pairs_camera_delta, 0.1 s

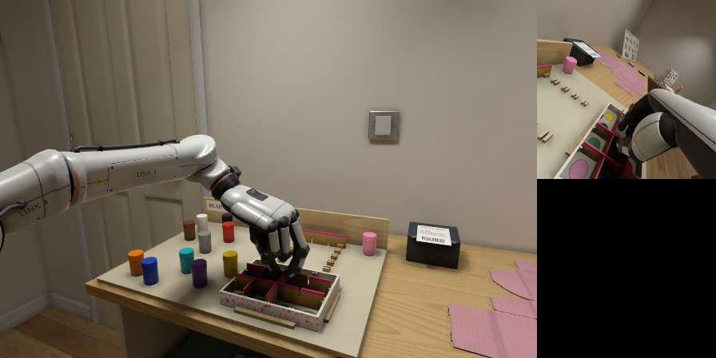R 29 185 686, 19 97 15, 90 -11 -42, 14, tips 22 49 177, 34 84 178, 9 84 178, -14 58 89, -31 57 81. Base. Camera 410, -2 -98 -22

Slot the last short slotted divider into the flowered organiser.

position x=+14 y=-21 z=+23 rotation rx=+0.6 ry=-9.1 rz=-5.1 grip=+1 thumb thumb_x=+0 thumb_y=+1 thumb_z=-1 index index_x=+0 index_y=+0 index_z=+0 middle middle_x=+0 middle_y=+0 middle_z=+0 ring ring_x=+0 ring_y=+0 ring_z=+3 little little_x=+0 little_y=+0 little_z=+2
